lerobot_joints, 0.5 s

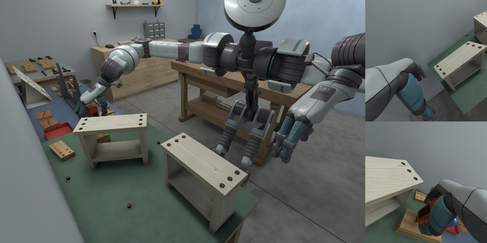R joints 118 80 -92 114 53 -67 59, 707 -488 170, 5 -8 -100, 95 -30 7, 63, tips 16 17 153, 30 98 154, 7 102 155. L joints 127 84 -76 131 86 -75 34, 565 339 334, 0 -1 -100, -97 25 0, 100, tips 21 3 153, 30 -118 155, 6 -118 154. Torso joints 421. Base. Camera 1047 360 646, -65 -54 -53, -64 77 0
{"right_j1.pos": 118.3, "right_j2.pos": 79.7, "right_j3.pos": -91.8, "right_j4.pos": 114.2, "right_j5.pos": 52.7, "right_j6.pos": -67.3, "right_j7.pos": 59.1, "right_grip.pos": 53, "right_thumb_x.pos": 15.9, "right_thumb_y.pos": 17.1, "right_thumb_z.pos": 152.8, "right_index_x.pos": 30.2, "right_index_y.pos": 98.0, "right_index_z.pos": 154.4, "right_middle_x.pos": 7.1, "right_middle_y.pos": 102.4, "right_middle_z.pos": 154.7, "left_j1.pos": 127.0, "left_j2.pos": 84.4, "left_j3.pos": -75.7, "left_j4.pos": 130.7, "left_j5.pos": 85.8, "left_j6.pos": -75.1, "left_j7.pos": 34.1, "left_grip.pos": 84, "left_thumb_x.pos": 21.4, "left_thumb_y.pos": 2.5, "left_thumb_z.pos": 153.0, "left_index_x.pos": 29.6, "left_index_y.pos": -118.2, "left_index_z.pos": 154.7, "left_middle_x.pos": 5.7, "left_middle_y.pos": -118.3, "left_middle_z.pos": 154.3, "t1.pos": 420.8, "forward.pos": 0.0, "left.pos": 0.0, "turn_left.pos": 0.0}

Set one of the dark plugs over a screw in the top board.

{"right_j1.pos": 121.1, "right_j2.pos": 79.8, "right_j3.pos": -89.4, "right_j4.pos": 114.3, "right_j5.pos": 56.2, "right_j6.pos": -71.0, "right_j7.pos": 56.3, "right_grip.pos": 59, "right_thumb_x.pos": 20.5, "right_thumb_y.pos": 12.8, "right_thumb_z.pos": 153.2, "right_index_x.pos": 29.8, "right_index_y.pos": 103.0, "right_index_z.pos": 154.8, "right_middle_x.pos": 6.2, "right_middle_y.pos": 102.9, "right_middle_z.pos": 154.5, "left_j1.pos": 126.9, "left_j2.pos": 84.4, "left_j3.pos": -75.7, "left_j4.pos": 130.7, "left_j5.pos": 85.8, "left_j6.pos": -75.1, "left_j7.pos": 34.1, "left_grip.pos": 84, "left_thumb_x.pos": 21.2, "left_thumb_y.pos": 2.4, "left_thumb_z.pos": 153.1, "left_index_x.pos": 29.6, "left_index_y.pos": -118.1, "left_index_z.pos": 154.7, "left_middle_x.pos": 5.7, "left_middle_y.pos": -118.1, "left_middle_z.pos": 154.3, "t1.pos": 421.0, "forward.pos": 0.1, "left.pos": 0.1, "turn_left.pos": 0.0}
